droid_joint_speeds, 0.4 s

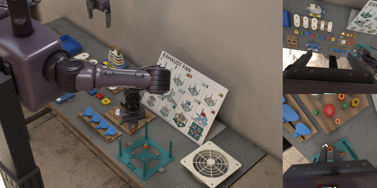R joints 82 46 -125 106 -51 -16 -90, 378 -216 78, 1 0 -100, 83 -55 0, 17. L joints 136 20 -124 91 -75 42 154, 510 115 467, 0 0 -100, 0 -100 0, 110. Torso joints 925. Base. Camera -576 -1173 1452, 55 52 -65, 68 -73 -1

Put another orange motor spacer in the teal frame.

[-0.27, 0.73, 0.05, 0.33, 0.14, -0.31, -1.57, 0.93, 0.00, 0.00, -0.01, -0.02, 0.00, 0.00, -0.01, 0.00, -0.001, 0.000, 0.000, 0.000]
